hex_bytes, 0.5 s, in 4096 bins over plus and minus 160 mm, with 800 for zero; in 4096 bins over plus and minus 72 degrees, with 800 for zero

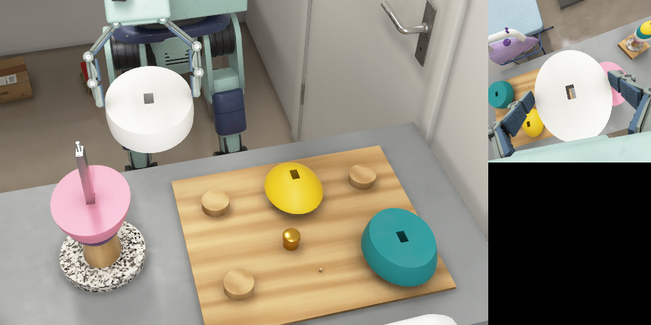R -146 707 831, 9 83 -55, -99 0 -16, 134. Base. Camera 1065, 0 71 70, 100 0 0

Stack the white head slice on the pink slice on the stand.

8AED078C97FE808809177800800800
